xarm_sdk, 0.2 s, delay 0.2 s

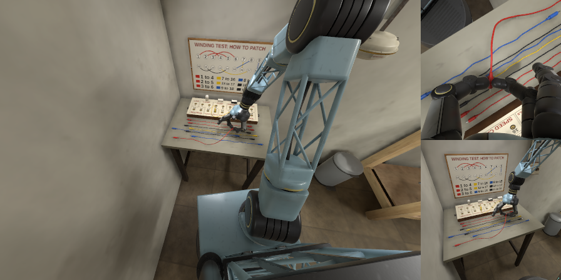R 594 -21 82, -9 27 -96, 76 64 11, 2, tips 0 -15 156, 30 95 176, 0 11 159, -30 96 175. Base. Camera 12 195 787, 58 -7 -81, -12 -99 0
arm.set_servo_cartesian([594.0, -21.0, 82.1, 173.3, -14.9, 132.1])
arm.set_gripper_position(13)
arm.move_thumb(0.0, -14.6, 155.9)
arm.move_index(30.3, 94.8, 176.1)
arm.move_middle(0.0, 11.1, 158.8)
arm.move_ring(-30.3, 96.1, 175.4)
base.move(0.0, 0.0, 0.0)

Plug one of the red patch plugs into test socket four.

arm.set_servo_cartesian([656.7, 13.6, 70.0, 158.3, -23.9, 169.1])
arm.set_gripper_position(0)
arm.move_thumb(0.0, -3.8, 150.1)
arm.move_index(30.3, 94.6, 176.1)
arm.move_middle(0.0, -8.1, 145.4)
arm.move_ring(-30.3, 94.0, 176.6)
base.move(0.1, 0.0, 0.0)
